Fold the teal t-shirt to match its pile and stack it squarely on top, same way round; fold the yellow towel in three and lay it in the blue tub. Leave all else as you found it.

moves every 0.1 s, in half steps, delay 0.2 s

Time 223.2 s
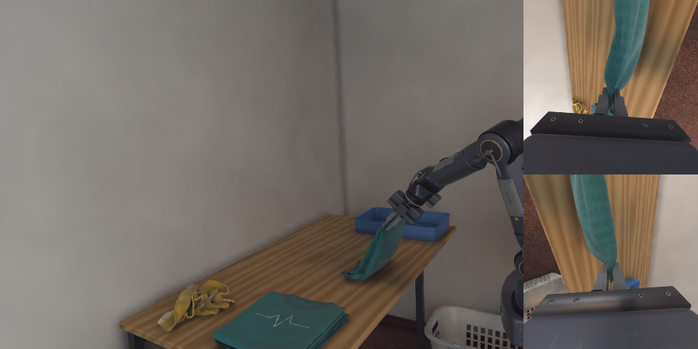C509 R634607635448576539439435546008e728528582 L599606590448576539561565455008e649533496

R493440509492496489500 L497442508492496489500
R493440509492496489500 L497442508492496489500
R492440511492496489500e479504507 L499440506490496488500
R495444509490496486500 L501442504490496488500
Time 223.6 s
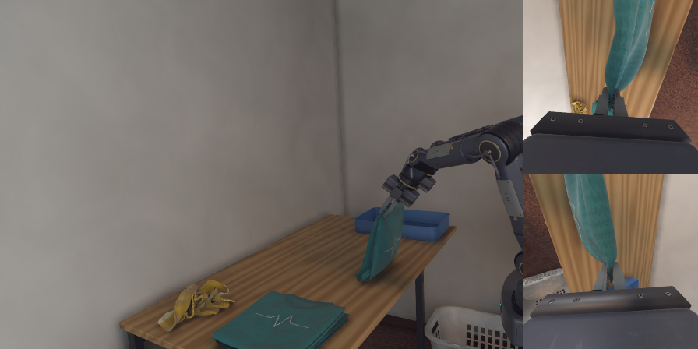C509 R632595637454582534433443548008e728528586 L599595591453582534566557452007e647533498

R497452508492496489500 L503452505492496489500
R499466506493498491500 L504466503495498491500
R500482502 L504480501
hold
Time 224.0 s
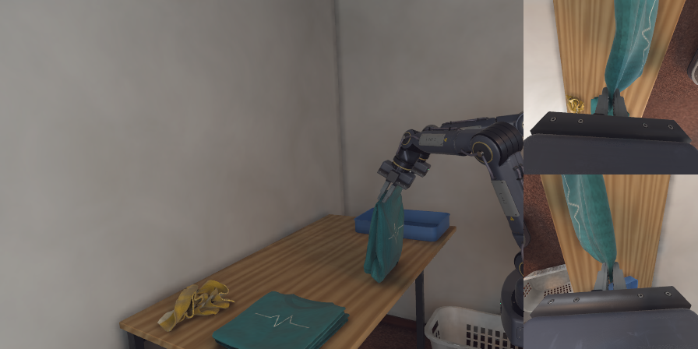C509 R630584640460588527428452549008e723529588 L599584593460587527572548451007e646534502

R502498498
hold
hold
hold
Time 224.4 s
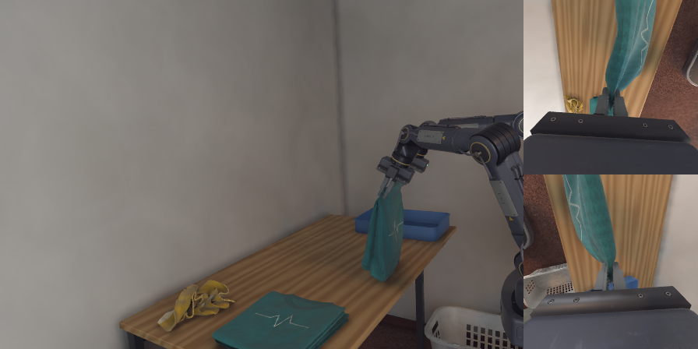C509 R630583640461588527427453549008e722530588 L599583593461588527573548450007e646534502

R502492498 L502494498
R502480498e498482500 L502480498e501482504
R502464498e498464500 L502464500e501464504
R502450498e498454500 L502448500e499454504
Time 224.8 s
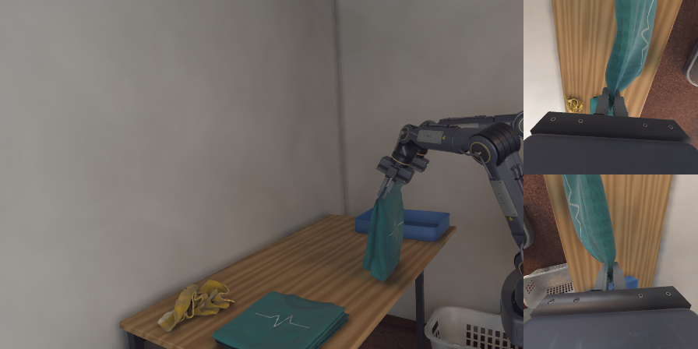C509 R630580640461588527427453550008e723529588 L599580593461588527573548450007e646533502

R502444498e498456500 L502446498e497456504
R502446498e498456500 L500446498e497458504
R502454498e496458499 L502454498e499458504
R502458498e496458499 L502458498e499458504
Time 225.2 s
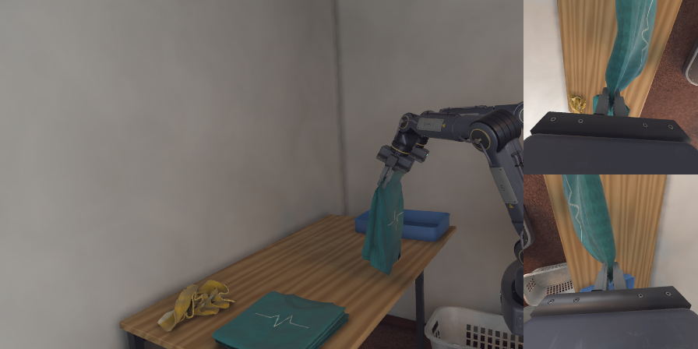C509 R630571640461588527427453549008e723519588 L599571593461588527573548451007e646523502

R502458498e498458500 L502458498e500458502
R502458498e498458502 L500458498e498458502
R502460498e498458502 L502460498e498458502
R502466498e498456500 L502466498e498456502
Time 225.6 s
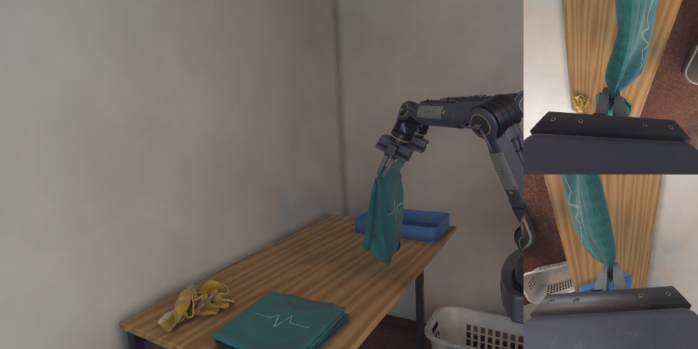C509 R630561640461588527427453549008e723510588 L599561593461588527573548451007e646515502

R502482498e498472500 Le498472502
Re496490499 L502494498
hold
hold
